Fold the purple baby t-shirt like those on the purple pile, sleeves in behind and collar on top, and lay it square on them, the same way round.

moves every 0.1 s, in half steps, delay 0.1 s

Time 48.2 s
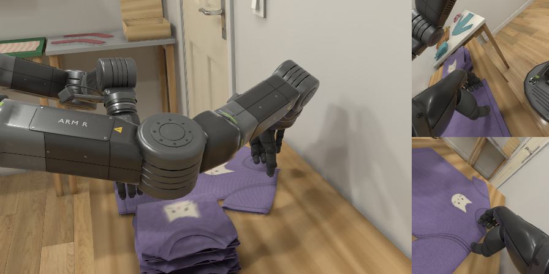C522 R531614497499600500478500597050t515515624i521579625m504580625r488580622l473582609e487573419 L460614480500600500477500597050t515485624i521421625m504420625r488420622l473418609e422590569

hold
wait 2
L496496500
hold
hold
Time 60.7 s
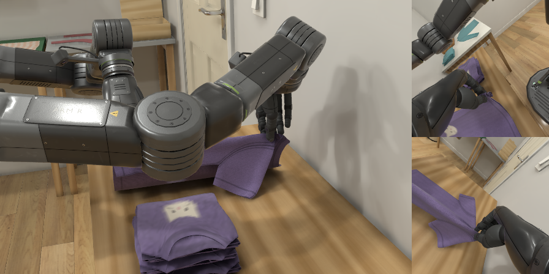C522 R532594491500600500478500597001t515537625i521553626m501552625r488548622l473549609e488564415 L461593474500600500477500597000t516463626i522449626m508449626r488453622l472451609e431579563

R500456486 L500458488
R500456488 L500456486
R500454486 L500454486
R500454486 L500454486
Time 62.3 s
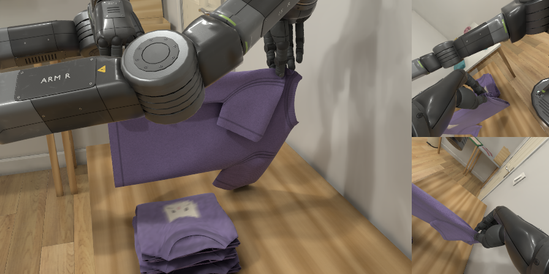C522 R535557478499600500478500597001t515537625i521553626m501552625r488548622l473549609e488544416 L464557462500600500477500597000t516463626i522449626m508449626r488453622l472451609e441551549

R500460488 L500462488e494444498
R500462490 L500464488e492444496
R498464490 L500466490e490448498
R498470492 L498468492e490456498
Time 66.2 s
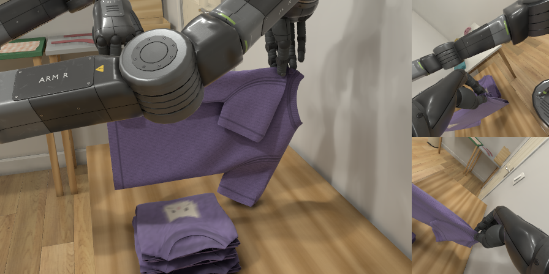C522 R535558477499600500478500597001t515537625i521553626m501552625r488548622l473549609e488543415 L464557461500600500477500597000t516462626i522449626m508449626r488453622l472451609e433525555

R491506534 L489506534
R491506532 L489508532
R489508530 L489508530
R489508528 L491508528
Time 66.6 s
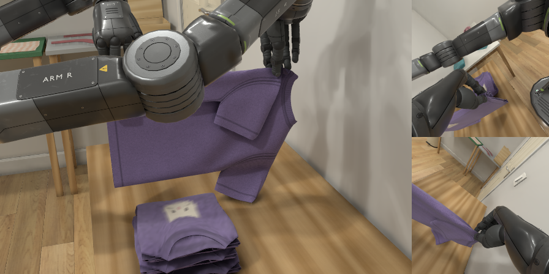C522 R534560484499600500478500597001t515537625i521553626m501552625r488548622l473549609e488544418 L462559467500600500477500597000t516462626i522449626m508449626r488453622l472451609e431528561

R491506526 L491508526
R493508524 L491508524
R493508522 L493508522
R493506518 L493506520
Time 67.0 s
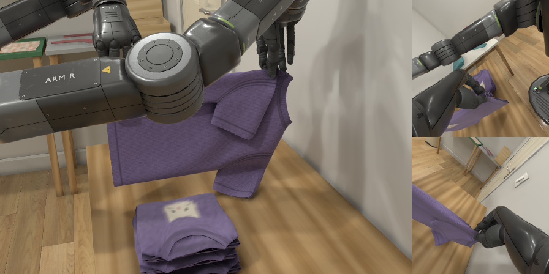C522 R532562489499600500478500597001t515537625i521553626m501552625r488548622l473549609e488545421 L461561472500600500477500597000t516462626i522449626m508449626r488453622l472451609e429530566

R494502510
hold
hold
R498496500
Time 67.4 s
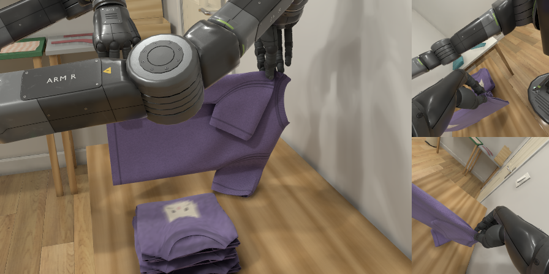C522 R532563490499600500478500597001t515537625i521553626m501552625r488548622l473549609e488546422 L461562474500600500477500597000t516462626i522449626m508449626r488453622l472451609e428531568

hold
hold
hold
hold
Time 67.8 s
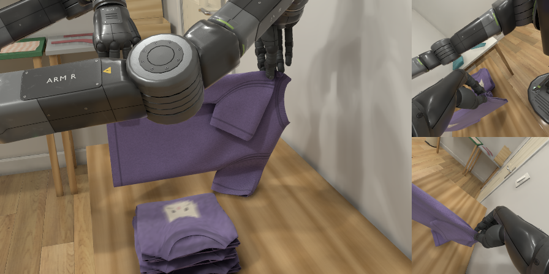C522 R532563490499600500478500597001t515537625i521553626m501552625r488548622l473549609e488546422 L461562474500600500477500597000t516462626i522449626m508449626r487453622l472451609e428531568

hold
hold
hold
hold
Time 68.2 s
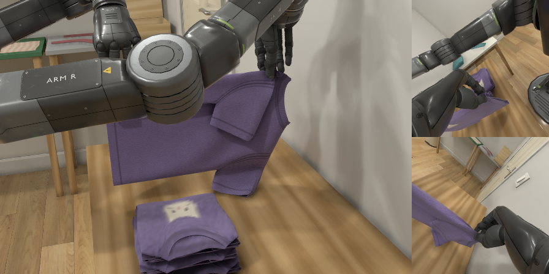C522 R532563490499600500478500597001t515537625i521553626m501552625r488548622l473549609e488546422 L461562474500600500477500597000t516462626i522449626m508449626r488453622l472451609e428531568

hold
hold
hold
hold
hold
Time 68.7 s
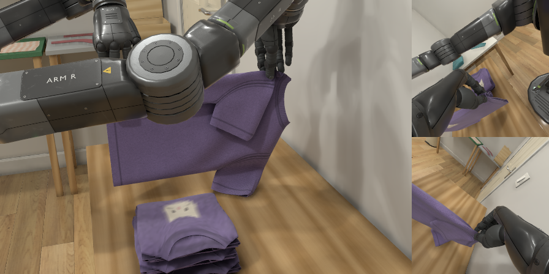C522 R532563490499600500478500597001t515537625i521553626m501552625r488548622l473549609e488546422 L461562474500600500477500597000t516462626i522449626m508449626r488453622l472451609e428531568

hold
R496504508 L496504508
R494510514 L494510514
R493516518 L493516520
R493516520 L493516520
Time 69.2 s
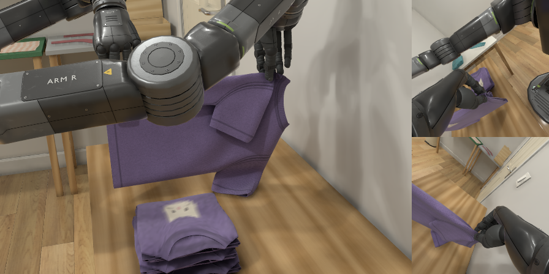C522 R532564492499600500478500597001t515537625i521553626m501552625r488548622l473549609e488547423 L461564476500600500477500597000t516462626i522449626m508449626r488453622l472451609e428532569

R491516522e500506506 L491518520
R491518524 L491518522
R491518524 L491520524
R491518526 L493518526
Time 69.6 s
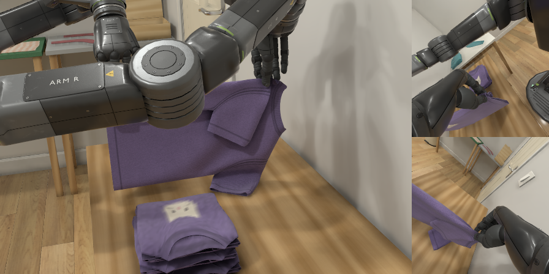C522 R531568496499600500478500597001t515537625i521553626m501552625r488548622l473549609e489548424 L459568480500600500477500597000t516462626i522449626m508449626r487453622l472451609e426535573

R491520526 L491520528
R491520528 L491520528
R491520530 L491522530
R491520530 L491520530
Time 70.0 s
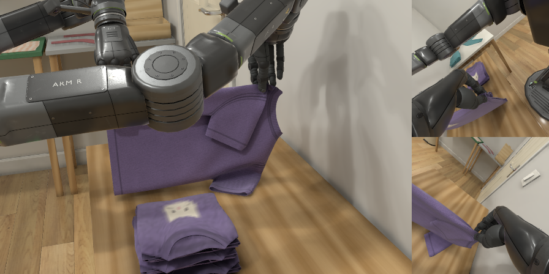C522 R529573502499600500478500597001t515537625i521553626m501552625r488548622l473549609e488551427 L458572485500600500477500597000t516462626i522449626m508449626r488453622l472451609e423539577

R491522532 L489520532
R489520534 L489520534
R489520534 L489522534
R491522532 L489524534
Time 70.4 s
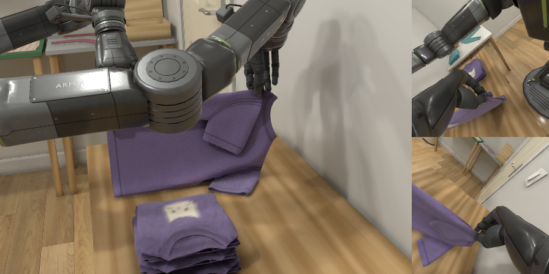C522 R528577508499600500478500597001t515537625i521553626m501552625r488548622l473549609e488553431 L457577492500600500477500597000t516462626i522449626m508449626r488453622l472451609e419543583

R491524532 L491524532
R491526532502502498500 L491526532
R489526532 L491526530e475516521
R491528530500502498500 L491528530e473514521
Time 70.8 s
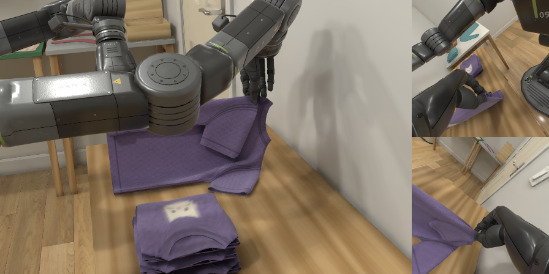C522 R526583515500600500478500598001t515537625i521553626m501552625r488548622l473549609e487555435 L455582499500600500477500597000t516462626i522449626m508449626r488453622l472451609e414548587

R491530530500504500500 L491530530
R491530528 L491530530
R491530526 L491530528
R491530528500502500500 L491530528
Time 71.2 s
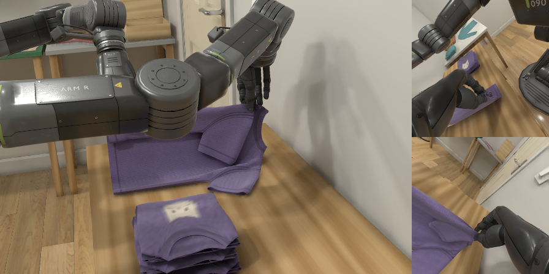C522 R525589521500600500480500598001t515537625i521553626m501552625r488548622l473549609e487558439 L454589505500600500477500597000t516462626i522449626m508449626r488453622l472451609e408551592

R491528528500504500500 L491530528
R491528528e493506520 L491530528
R491528526500504498500 L491528526
R493528526 L491528526
